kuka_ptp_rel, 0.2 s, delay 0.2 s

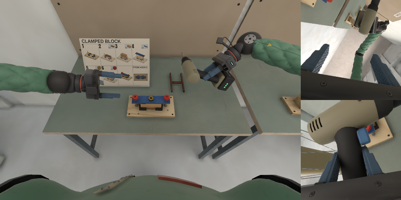R joints 60 69 -69 116 -53 69 -42, 599 -249 1050, -28 74 -61, 89 -4 -45, 42. L joints 113 67 -143 136 -150 -20 -36, 511 132 1078, 11 -97 -23, 32 -19 93, 84. Torso joints 765. Base. Head 0 54. Camera 135 -1 1513, 58 0 -82, 0 -100 0

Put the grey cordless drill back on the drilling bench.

R: PTP_REL {A1 0.07, A2 -1.24, A3 -0.39, A4 -2.62, A5 -3.67, A6 5.66, A7 -9.29}
R: GRIP(32.6)
